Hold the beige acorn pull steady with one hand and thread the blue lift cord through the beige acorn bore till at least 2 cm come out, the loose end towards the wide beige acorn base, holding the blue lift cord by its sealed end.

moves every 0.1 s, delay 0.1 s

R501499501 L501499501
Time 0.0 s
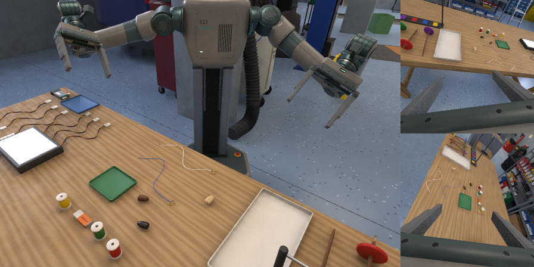C535 R409576449538559428440457433128e357584562 L585596417436562454425463554128e654610507

R501497501 L500498501
R500493501e500493500 L500494501e499495499
R500487501e500488500 L500488501e499489499
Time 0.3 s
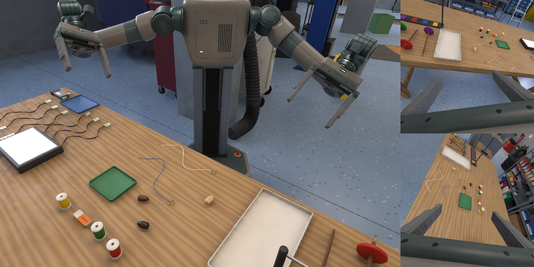C535 R409575449538559428440457433128e356583562 L585596417436562454425463554128e654610507

R500481502e500481500 L501481501e499482500
R501475502e500474500 L501475502e500476499
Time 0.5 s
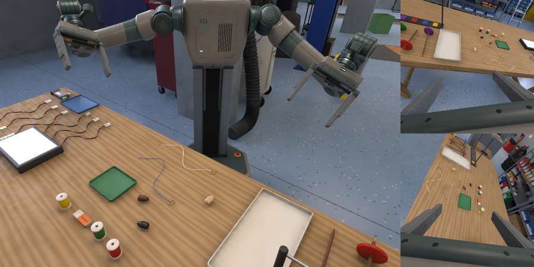C535 R409573449538559428440457433128e357581562 L585594417436562454425463554128e654607507

R501468502e499469499 L501469502e500471498
R501464501e498465498 L501464501e500468496
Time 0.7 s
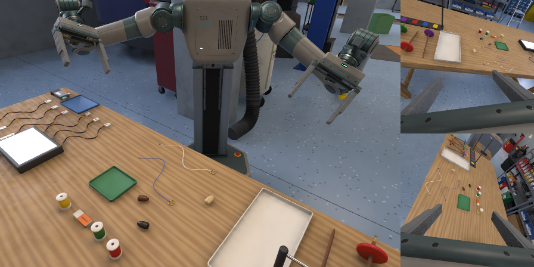C535 R409569449538559428440457433128e356577562 L585590417436562454425463554128e654603507

R501465501e499466498 L500465501e500469497
R500468501e499468499 L500468501e499470498
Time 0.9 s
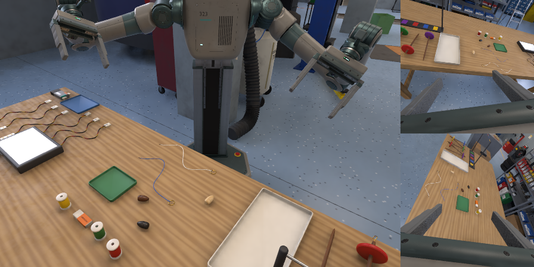C535 R409564449538559428440457433128e356571562 L585585417436562454424463554128e654598506

R500470501e500469500 L500470501e499471499
R500470501e500469500 L501470501e499471500
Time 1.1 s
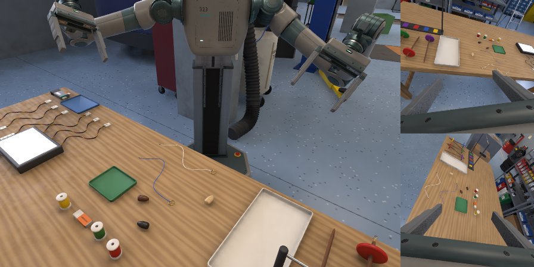C535 R409559449538559428440457433128e356566562 L585580417436562454424463554128e654593506

R501468501e499468500 L501468501e499470499
R501470501e500469500 L501470501e499471499
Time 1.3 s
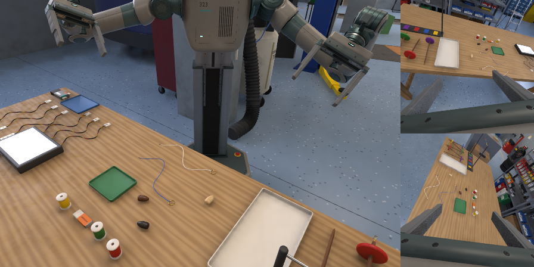C535 R409554449538559428440457433128e356562562 L585575417436562454424463554128e654588506

R501470501e499469500 L500470501e499471499
R501470502e499469500 L500470501e500471499
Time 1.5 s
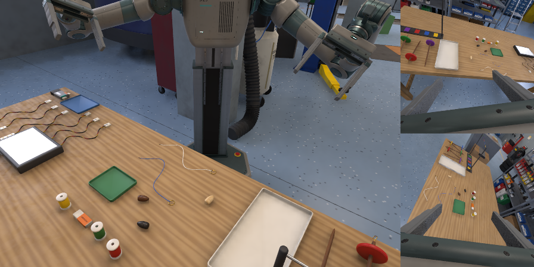C535 R409549449538559428440457433128e356557562 L585570417436562454424463554128e654584506

R501471502e500471500 L500471501e500472499
R501471502e500471500 L501471501e500473500
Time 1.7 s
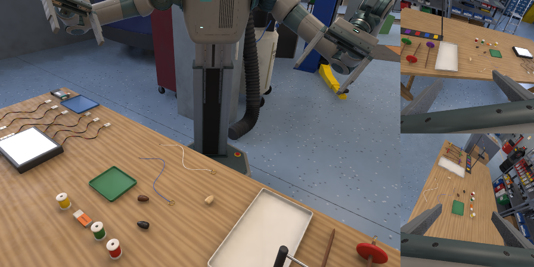C535 R409545449538559428440457433128e356552562 L585566417436562454424463554128e654579506

R500472501e500471500 L501472502e499473500
R500471501e500470500 L501471501e499472500
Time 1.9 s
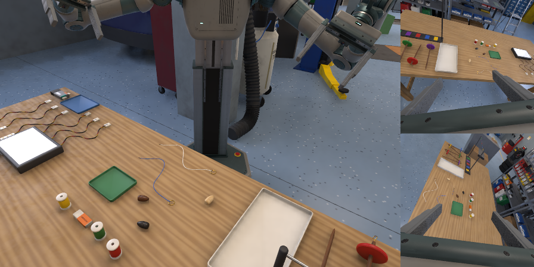C535 R409540449538559428440457433128e356548562 L585561417436562454424463554128e654575506

R500470501e500469500 L501470501e499471499
R501469501e500469499 L501470501e499471499
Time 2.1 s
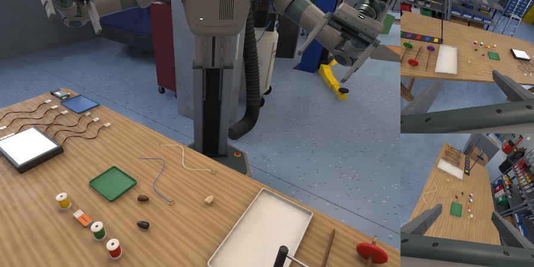C535 R409536449538559428440457433128e356543562 L585557417436562454425463554128e654570506

R501469501e499468499 L500470501e499471499
R501471502e500470500 L500472502e499472500
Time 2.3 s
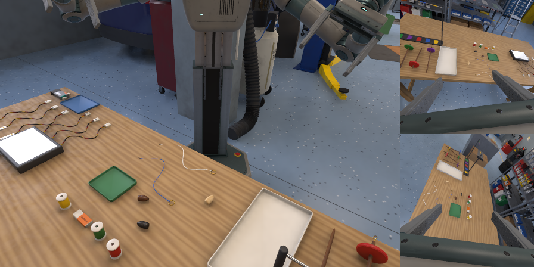C535 R409531449538559428440457433128e356539562 L585552417436562454424463554128e654565506

R501475502e501473501 L500475502e499474502
R501481502e501480501 L501481502e499480502
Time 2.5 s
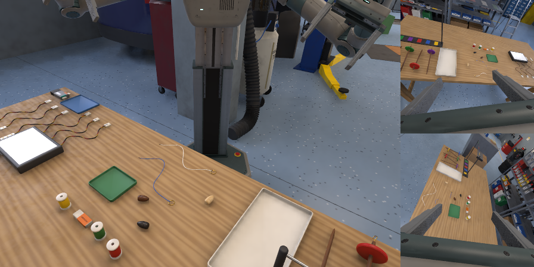C535 R409527449538559428440457433128e356534562 L585548417436562454424463554128e654561506

Re500487501 Le499488501
hold
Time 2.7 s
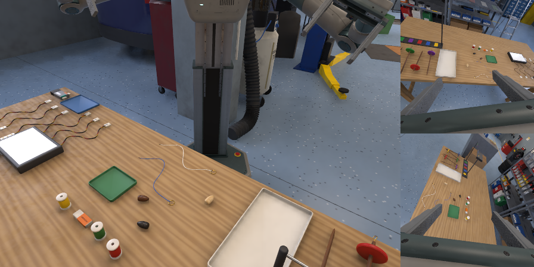C535 R409524449538559428440457433128e357532562 L585545417436562454424463554128e654558507

hold
hold
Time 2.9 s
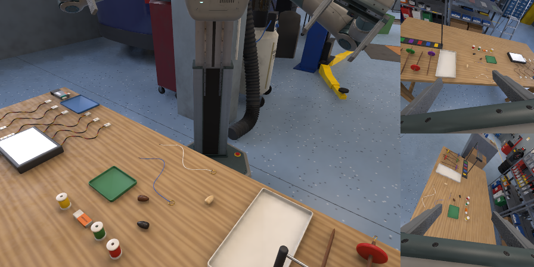C535 R409523449538559428440457433128e357532562 L585544417436562454424463554128e654558507

R503503499 L496503499
R508511496501501499491 L490509496500500500492
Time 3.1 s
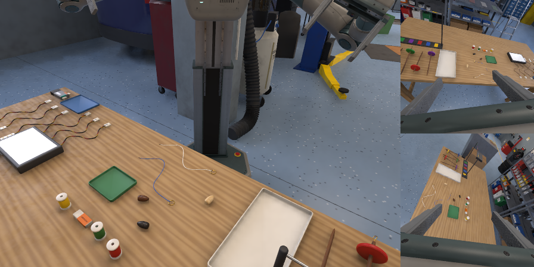C535 R409523449538559428440457433128e357532562 L585544417436562454424463554128e654558507

R515523491503502498500 L479520491
R522535487504504497489 L470530486499500499486
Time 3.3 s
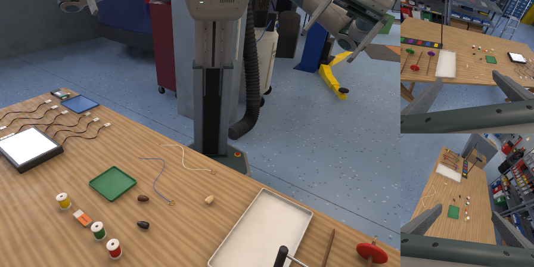C535 R410525448538559428439457433119e356531562 L583546416436562454425463554120e652559506

R528545482506506495500 L462539482499500498500
R530549481507507494491 L458543480499501498493
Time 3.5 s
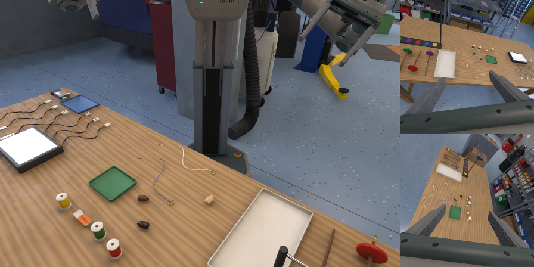C535 R414531446537560429437460433110e356529561 L578551414437562454424463554113e648563505

R526542484507507494500 L464536484499501498500
R519531490506505495500 L474526489
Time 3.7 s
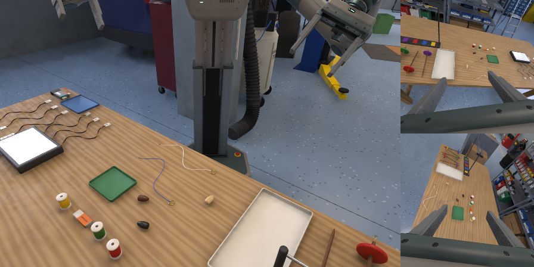C535 R419539442536562430433465434101e355523559 L571558410437563454424464555106e644566503

R514522494505504496500e494455490 L482518493499500499500
R508517497504505497500e495438491 L486514494499500499500
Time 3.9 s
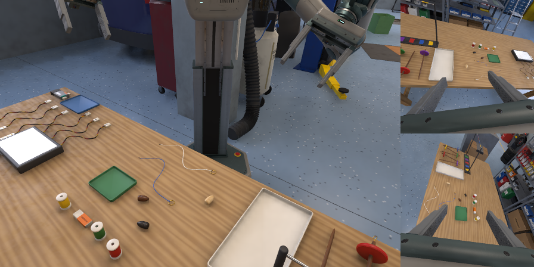C535 R422545440536563431430469435101e354517557 L567562408438563454424465555106e641568502

R507515497503505497500e498414488 L487514495
R509516497504504497500e503413480 L487514494499500499500
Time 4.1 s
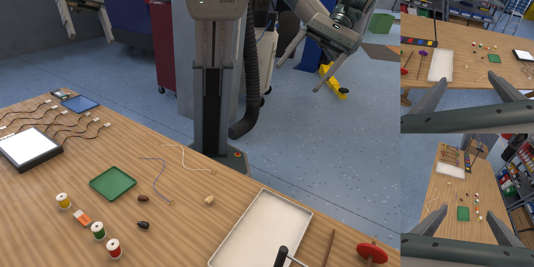C535 R423547439535564432428472437101e353506556 L564565407438563454424466555106e639569501

R512517496504503497491e508424472 L486515493499500499492
R516522493506505495500e511438463 L482520490499500498500
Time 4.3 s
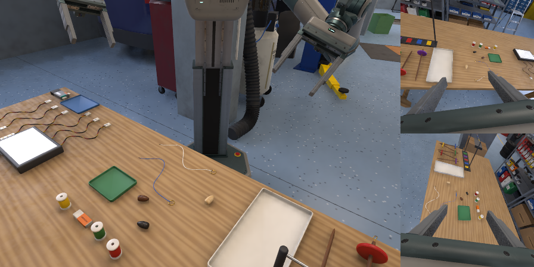C535 R424550438534565432426474438099e354493553 L562567406438563454424466556106e638570501

R518527491507507494500e515450454 L476525488
R521532490509509493492e517464447 L471530486499501497491
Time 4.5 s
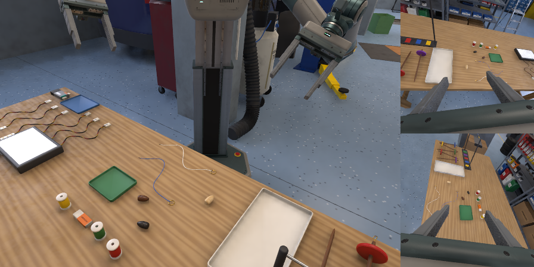C535 R426554437534566433423478440092e355484547 L559571405439564454424467556098e635571500

R523537488511511492500e518476443 L466536483499501496500
R524541487513513490493e519490440 L461543480499501495490
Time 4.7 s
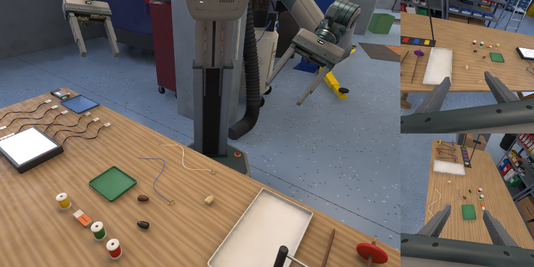C535 R429559435533568435420484443084e358480538 L554576402439565454424469556089e630573498

R524543486514515489500e519502441 L457547478498501495500
R524543487515517489493e519509444 L455549476498502494490
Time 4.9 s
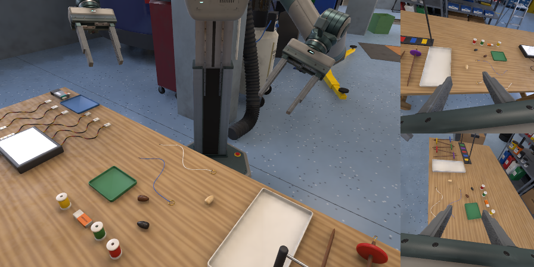C535 R433566432532571438415493448077e361479529 L548583399441566454423471557079e624575496

R521540488515518490500e520510448 L455550476498502493500
R520537489514518490493e523505449 L456551475498502492489
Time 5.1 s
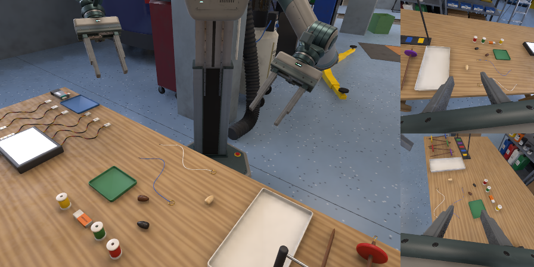C535 R436573430531575441410502456070e364481520 L540591395442568454423474558069e617577494

R518535489514519491500e526500450 L457552475497502491500
R517533491514519491494e529498451 L458552474497503490493
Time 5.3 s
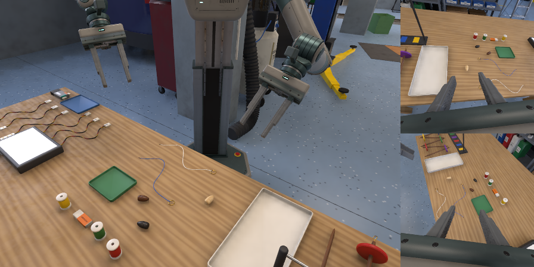C535 R439579428529578444407510465063e367481513 L533599390445570454423478559058e610578491

R516533491514519492500e529498454 L460553473497503489500
R515531492513520492494e531498456 L462552473497504488500
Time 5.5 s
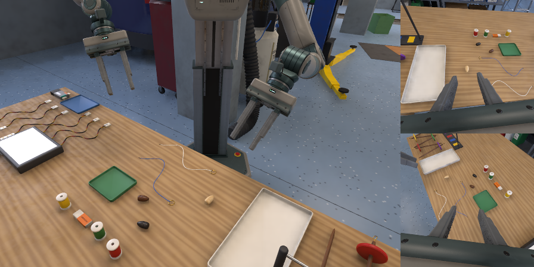C535 R442585426527581448404517477057e372481506 L526608386448572454423483561051e602578488

R514529493513520492500e532498458 L465550474497504488500
R513528493513520493495e536494458 L469546476497504488500
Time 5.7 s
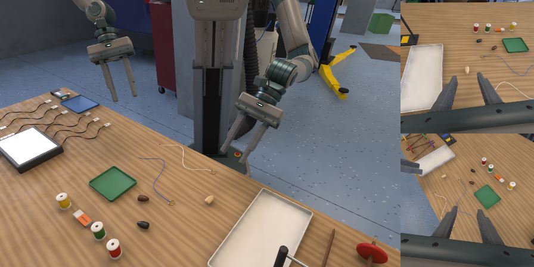C535 R444590425525583451403523489051e376480499 L520616382451574454423489563051e594576484

R512526494513520493500e540491458 L477536480497503489500
R512526494513520494494e546485457 L484527486498502491500
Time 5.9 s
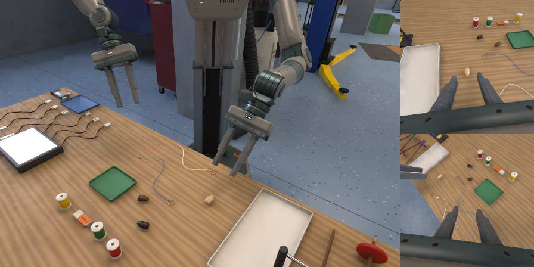C535 R446595423524586454404527501046e382479493 L515624377455577455424494565051e587574481

R511525495512521494500e551485457 L492515492
R510524496512521495495e555484458
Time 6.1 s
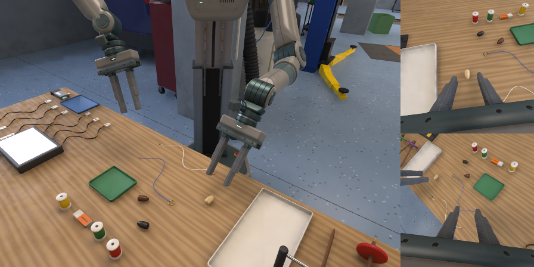C535 R447599422522588458406531514040e389477486 L512628375458579454425499566051e583572480

R508520497511521496500e551487464
R505513498508515497500
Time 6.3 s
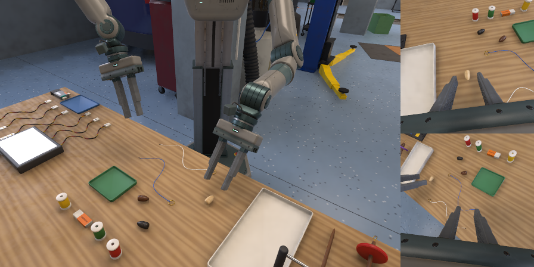C535 R449603421520590461409532527035e397475481 L511630375459579454425500566051e582572480

hold
hold
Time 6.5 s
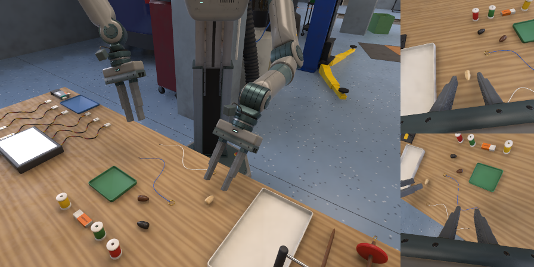C535 R450605421519591464412532536035e400474478 L512630374459579454425500566051e582572480

hold
hold
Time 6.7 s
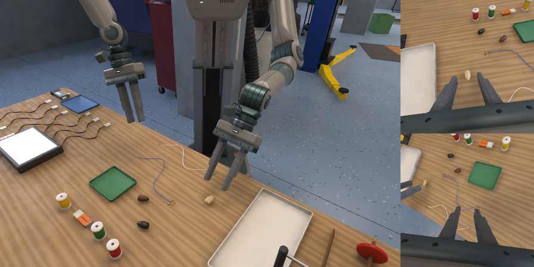C535 R449606421519592464413532538035e401474478 L511630374459579454425500566051e582572480

hold
hold
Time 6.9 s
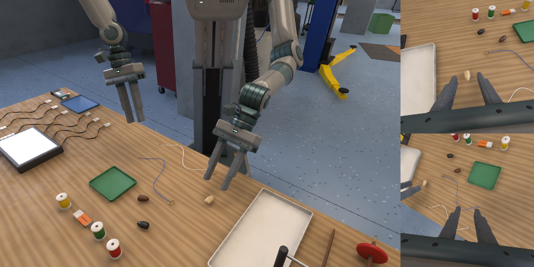C535 R449606421519592464413532538035e401474478 L511630375459579454425500566051e582572480

hold
hold
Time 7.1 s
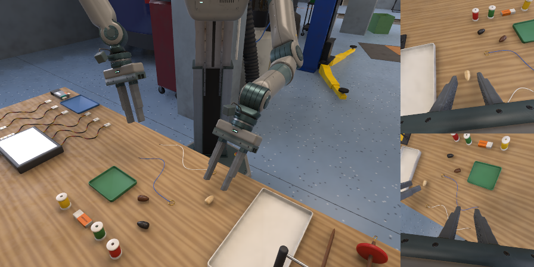C535 R449606421519592464413532538035e401474478 L511630374459579454425500566051e582572480

R502498503 L502498502
L503497502
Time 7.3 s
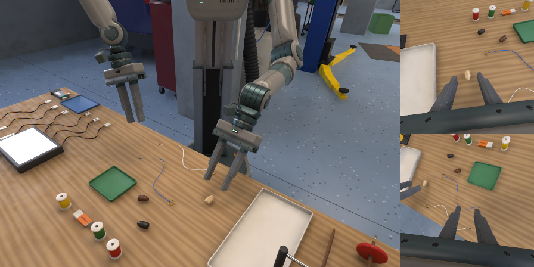C535 R449606421519592464413532537035e401474478 L511630374459579454425500566051e582572480

hold
R502498502
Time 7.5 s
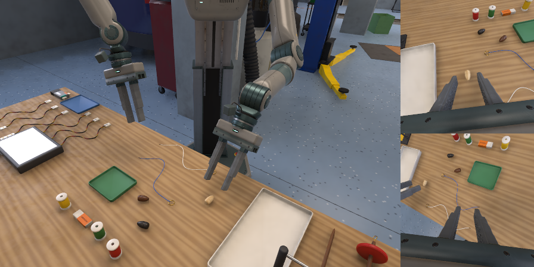C535 R450606421519592464413532537035e401474478 L512629375459579454425500566051e582572480

hold
hold
hold
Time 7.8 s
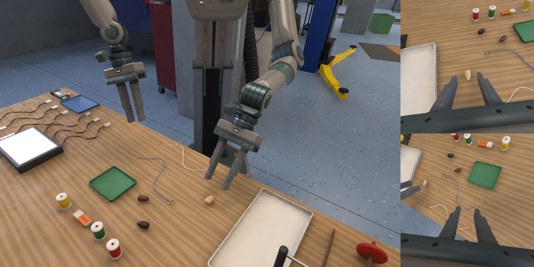C535 R450606421519592464413532537035e401474478 L512629375459579454425500566051e582572480

hold
R500499502500501500500
R499498502
R496497503500502500500
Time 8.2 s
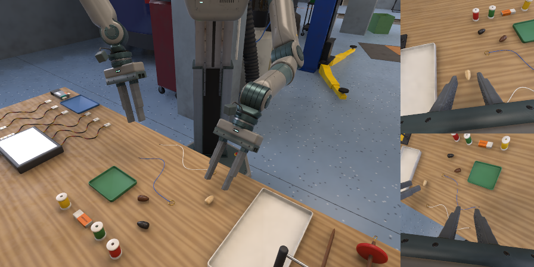C535 R450605421518592464413532538035e400474478 L512629375459579454425500566051e582572480

R492496504501503499500
R489495505501504498500
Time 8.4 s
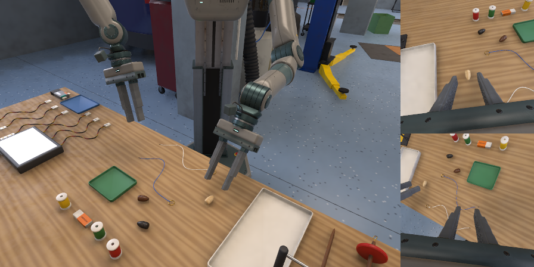C535 R448605421518592464414532539035e400473479 L512629375459579454425500566051e582572480

R486494506501505498500
R483493507500506497500
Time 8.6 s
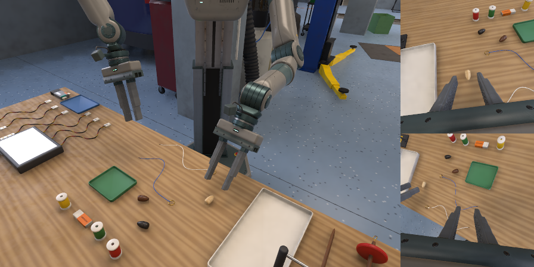C535 R446604422519592464415533542035e398473480 L512629375459579454425500566051e582572480

R480492509500507497500e487495512
R478492510501508496500e485495514
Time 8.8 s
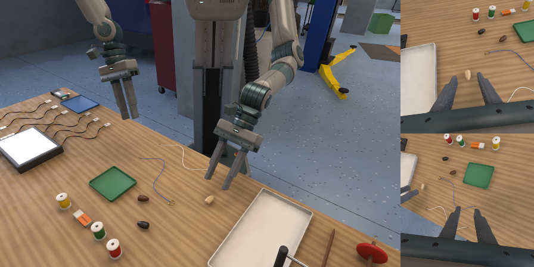C535 R443603423519591464418535545035e395472483 L512629375459579454425500566051e582572480

R476491511501509495500e484495516
R475491513501510495500e480496520
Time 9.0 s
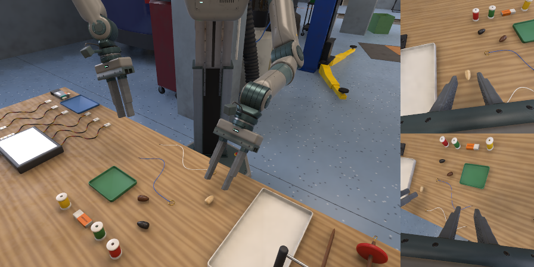C535 R439602424519591463421537549035e392471486 L512629375459579454425500566051e582572480

R474491515501511494500e477498523
R474490517501512493500e475499526
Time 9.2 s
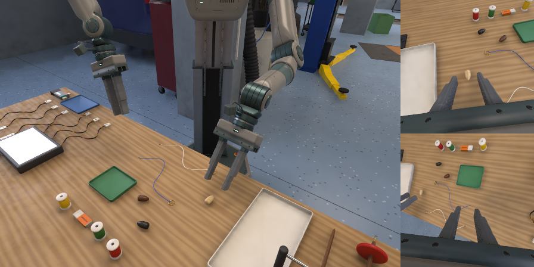C535 R435601426520591463425539553035e387471490 L512629375459579454425500566051e582572480

R474491519501513492500e474500528
R475491521501514491500e473501531
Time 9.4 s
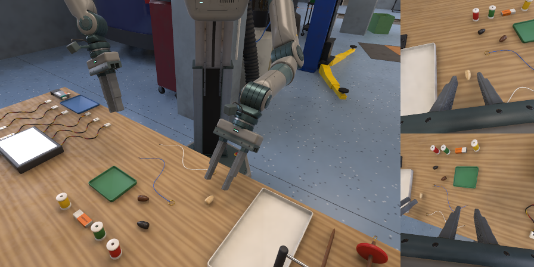C535 R431599429521590462431542559035e383471496 L512629375459579454425500566051e582572480

R477492523501514490500e473503533
R479492524501514488500e472505536
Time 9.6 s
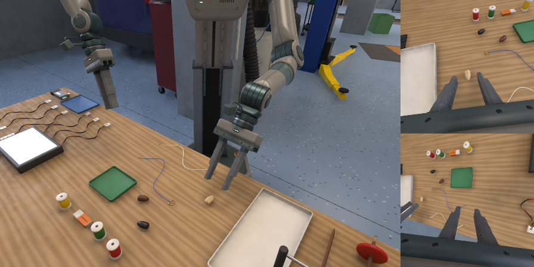C535 R426598433523589460438545564035e378472502 L512629375459579454425500566051e582572480

R481493525501515487500e472508538
R484493527502515486500e471510542
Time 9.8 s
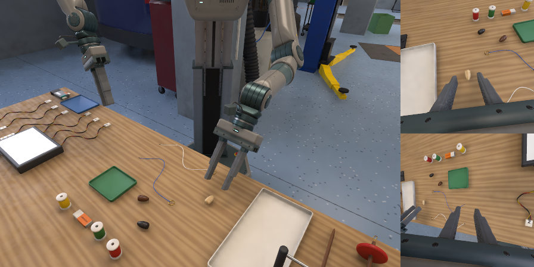C535 R423597436526587459446549569035e372473508 L512629375459579454425500566051e582572480

R488494528502515485500e472515543
R493495528501515484500e472518546
